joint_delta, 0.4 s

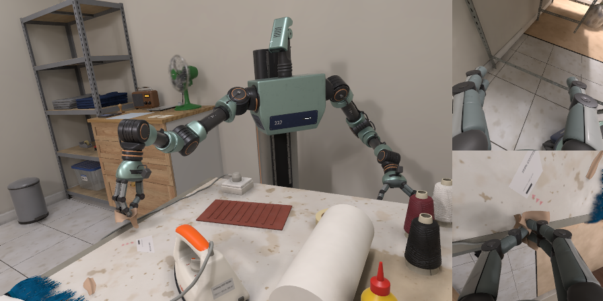R joints 43 56 61 35 -97 19, 528 -701 793, 22 -22 -95, 66 -68 31, 0, tips 0 -7 146, 12 5 147, -12 5 147. L joints -31 39 115 57 -23 68, 446 286 585, 76 -38 -53, -40 -91 8, 126, tips 0 75 145, 12 -74 147, -12 -74 147. Torso joints 467. Camera 1382 -541 1162, -95 17 -26, 20 97 -10

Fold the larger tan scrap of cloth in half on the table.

R463489507463690496501t500507497i500494498m500494498 L500499500500500499500
